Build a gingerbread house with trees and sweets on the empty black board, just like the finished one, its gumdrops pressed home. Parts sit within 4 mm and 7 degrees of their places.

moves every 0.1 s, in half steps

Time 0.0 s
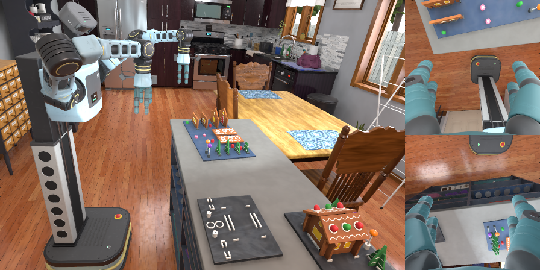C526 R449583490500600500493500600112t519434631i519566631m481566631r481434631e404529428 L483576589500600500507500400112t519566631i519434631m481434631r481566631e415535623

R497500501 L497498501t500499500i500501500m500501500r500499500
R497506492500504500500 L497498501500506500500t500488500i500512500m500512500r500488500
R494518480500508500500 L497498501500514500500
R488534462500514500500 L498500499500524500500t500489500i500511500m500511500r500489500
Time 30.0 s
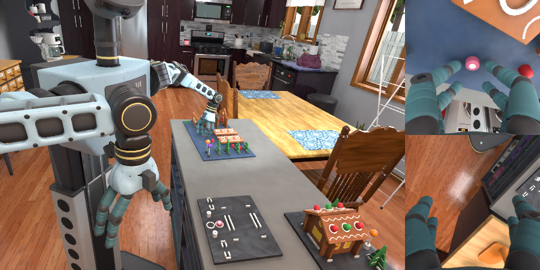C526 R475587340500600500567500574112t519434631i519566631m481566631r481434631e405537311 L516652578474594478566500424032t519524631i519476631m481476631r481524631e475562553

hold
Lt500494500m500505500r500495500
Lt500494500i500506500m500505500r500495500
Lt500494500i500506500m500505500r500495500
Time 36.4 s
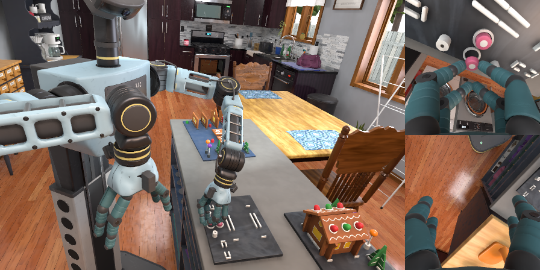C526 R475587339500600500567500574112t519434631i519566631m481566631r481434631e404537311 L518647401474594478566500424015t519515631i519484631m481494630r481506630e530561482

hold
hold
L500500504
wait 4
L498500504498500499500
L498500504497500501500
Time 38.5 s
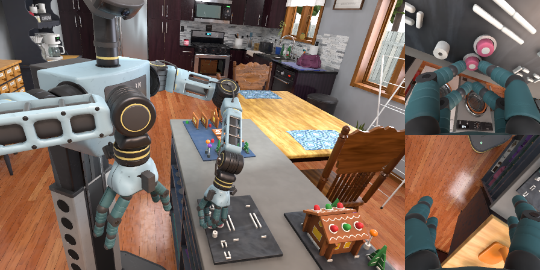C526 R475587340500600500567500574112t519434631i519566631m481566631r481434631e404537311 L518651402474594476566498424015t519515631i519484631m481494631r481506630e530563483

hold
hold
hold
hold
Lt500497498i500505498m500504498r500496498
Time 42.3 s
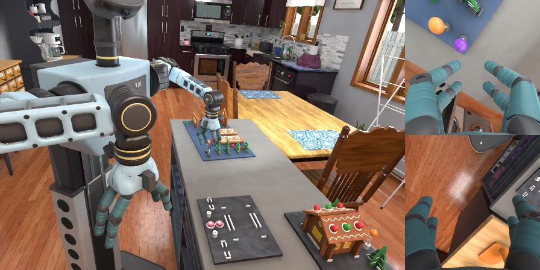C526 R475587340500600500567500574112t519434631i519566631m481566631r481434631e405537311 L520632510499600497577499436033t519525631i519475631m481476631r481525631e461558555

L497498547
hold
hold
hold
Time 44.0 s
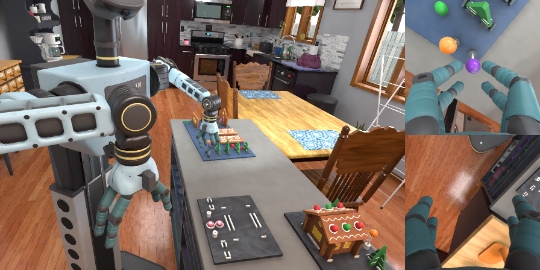C526 R475587340500600500567500574112t519434631i519566631m481566631r481434631e405537311 L520639516500600500578500437025t519521631i519479631m481479631r481522631e460558555

Lt500495500i500505500m500505500r500496500
Lt500495500i500505500m500505500r500496500
Lt500495500i500505500r500496500
Lt500500499i500501500m500505500r500496500
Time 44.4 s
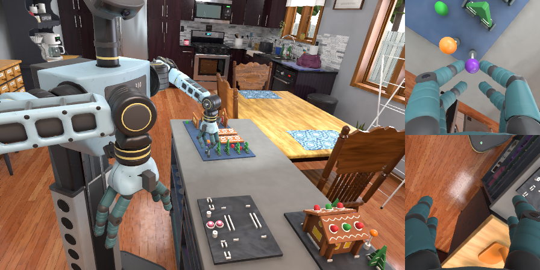C526 R475587340500600500567500574112t519434631i519566631m481566631r481434631e405537311 L520639516500600500578500437019t519517632i519482632m481484631r481518631e459558555

Lt500500499i500500499m500505500r500496500
Lr500496500
Lm500505500r500496500
Lt500501500m500505500r500496500
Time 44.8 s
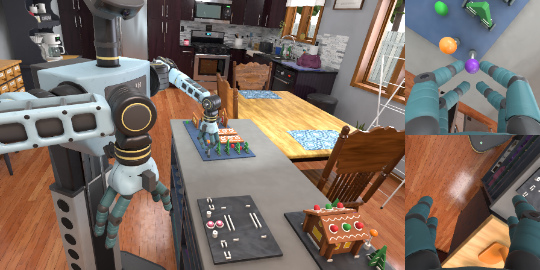C526 R475587340500600500567500574112t519434631i519566631m481566631r481434631e405537311 L520639516500600500578500437020t519517631i519481631m481490631r481513631e459558555

Lr500496500
Lm500505500r500501500
Lt500498499i500503499m500503499r500498499
Lt500492498i500511497m500509496r500490496
Lt500488496i500518493m500515491r500482492
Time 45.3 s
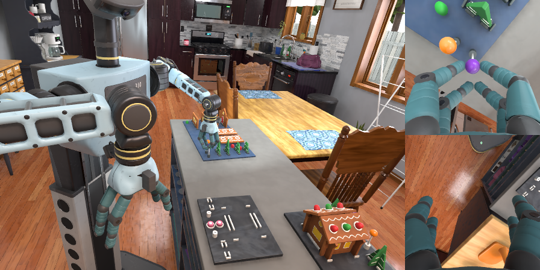C526 R475587340500600500567500574112t519434631i519566631m481566631r481434631e405537311 L520639516500600500578500437018t519517630i519483631m481495630r481509630e459558555

Lr500485493
Lt500489496i500518493m500514492r500486493
Lm500514492r500485493
hold
Lt500488495i500518492m500515491r500485492
Li500519492r500484492
Lm500516491
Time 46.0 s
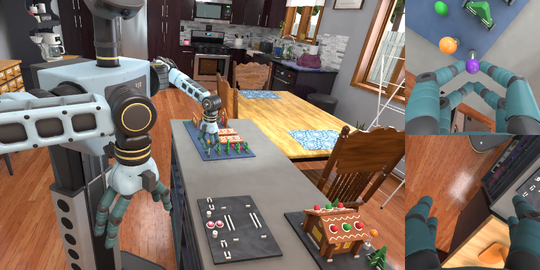C526 R475587340500600500567500574112t519434631i519566631m481566631r481434631e405537311 L520639516500600500578500437016t519516630i519484630m481496629r481507629e459558555

Li500520491
hold
L499500497
hold
hold
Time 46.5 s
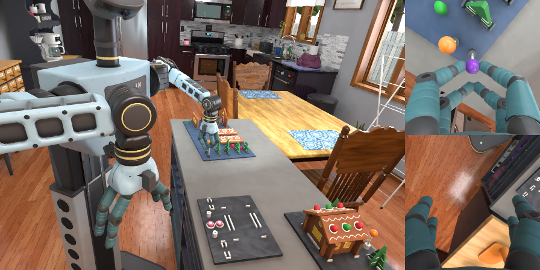C526 R475587340500600500567500574112t519434631i519566631m481566631r481434631e405537311 L520639515500600500578500437016t519516630i519484630m481496629r481507629e460558555

hold
L498490499
L498480499
L498470499
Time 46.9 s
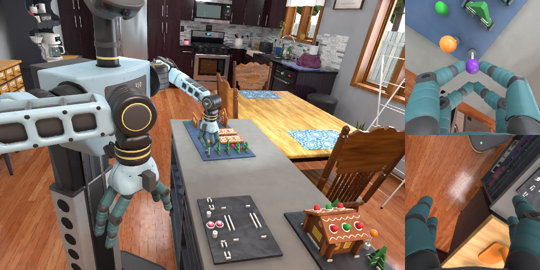C526 R475587340500600500567500574112t519434631i519566631m481566631r481434631e405537311 L520637515500600501578500437016t519516630i519484630m481496629r481507629e459558555

L498464499
L498448499
L498434490
L498442455e515504500
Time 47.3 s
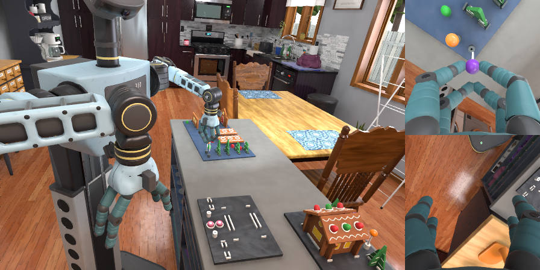C526 R475587340500600500567500574112t519434631i519566631m481566631r481434631e405537311 L520629514501600500578500437016t519516630i519484630m481496629r481507629e457557554

L496462413e554506502
L495484382
L495496367
L495502361
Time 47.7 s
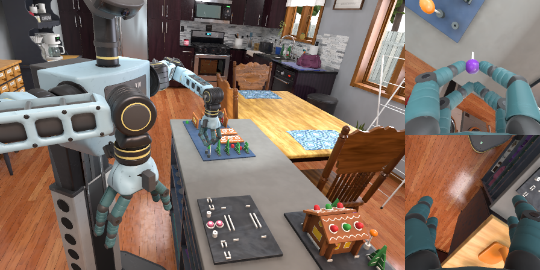C526 R475587340500600500567500574112t519434631i519566631m481566631r481434631e405537311 L520626496501600501578500437016t519516630i519484630m481496629r481507629e469557554

L494504358
L492506359
L490506358
L490506358e655476399
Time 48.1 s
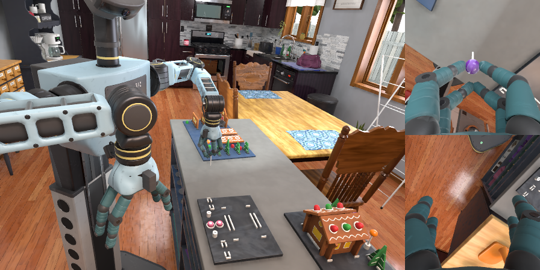C526 R475587340500600500567500574112t519434631i519566631m481566631r481434631e405537311 L519627473500600502578501437016t519516630i519484630m481496629r481507629e496554546

L492506357e644478384
L492504357e627478368
L492506357
L492504357
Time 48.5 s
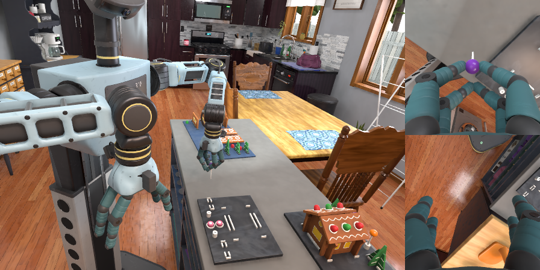C526 R475587340500600500567500574112t519434631i519566631m481566631r481434631e404537311 L519628450500600502578501437016t519516630i519484630m481496629r481507629e518551525

L492504357
L492504357
L492504357e541510356
L492506357e525508358
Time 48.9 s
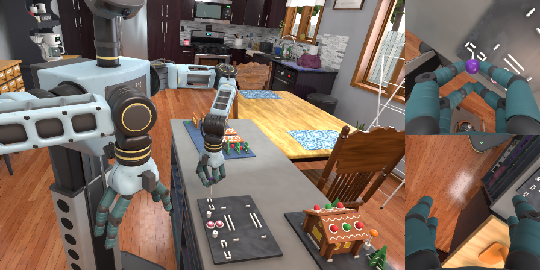C526 R475587340500600500567500574112t519434631i519566631m481566631r481434631e404537311 L518629427500600502578501437016t519516630i519484630m481496629r481507629e529552501

L492506357
L492506359
L492504363
L494502378
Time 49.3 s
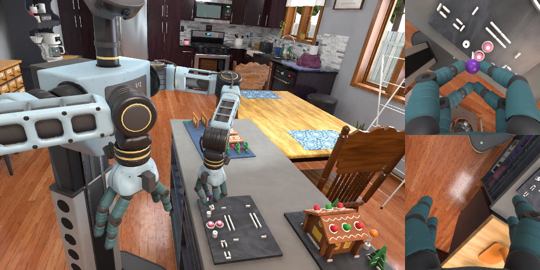C526 R475587339500600500567500574112t519434631i519566631m481566631r481434631e404537311 L517630404500600502578501437016t519516630i519484630m481496629r481507629e530554478

L496502398
L498502425
L498502449
L497502472
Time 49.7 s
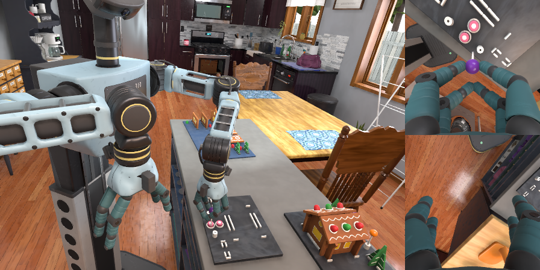C526 R475587339500600500567500574112t519434631i519566631m481566631r481434631e404537311 L517630391500600501578501437016t519516630i519484630m481496629r481507629e527556465

L498500488
hold
hold
L499498502498500499500
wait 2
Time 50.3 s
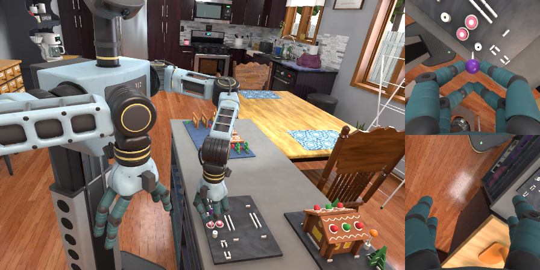C526 R475587339500600500567500574112t519434631i519566631m481566631r481434631e404537311 L517630390500600500578500437016t519516630i519484630m481496629r481507629e527556464

L501500503
L506500502499500502500
L510500502498500504500
L512500503
L512500503497500503500
